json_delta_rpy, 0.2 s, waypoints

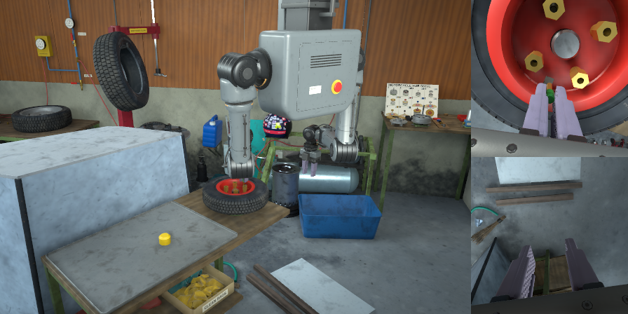R 299 -341 112, 1 0 -100, -98 -18 -1, 40. L 372 2 136, 0 0 -100, 89 45 0, 11. Base. Camera -940 876 837, 79 -50 -35, -54 -84 -1

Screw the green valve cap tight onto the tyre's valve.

{"right": {"position": {"x": -0.1, "y": 0.8, "z": -0.4}}, "left": {"position": {"x": 0.4, "y": 1.2, "z": 1.0}, "rotation": {"roll": 0.0, "pitch": 0.1, "yaw": -26.9}, "grip": 0.08}, "base": {"forward": 0.0, "left": 0.1, "turn_left": 0.0}}
